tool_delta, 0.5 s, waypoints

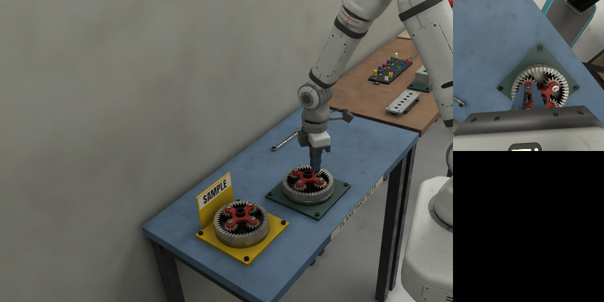R 174 740 1031, 0 100 0, 15 0 -99, 13. Base. Camera 814, -6 54 84, 99 11 0

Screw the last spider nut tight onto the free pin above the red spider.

R501500493500500501515 B500500500
